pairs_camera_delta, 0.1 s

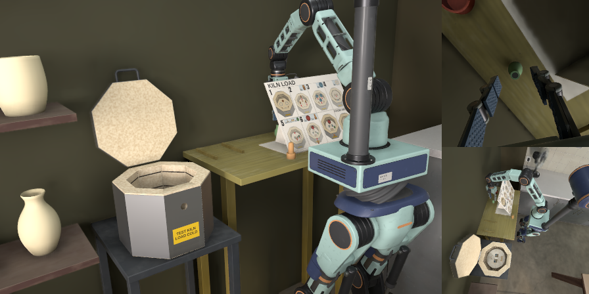R 257 -134 1714, 5 96 28, 22 27 -94, 56. Base. Camera 1370, -5 -96 -28

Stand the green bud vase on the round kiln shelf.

position x=+0 y=+14 z=+4 rotation rx=-0.1 ry=+0.0 rz=+0.0 | base forward=+0 left=+0 turn_left=+0.0
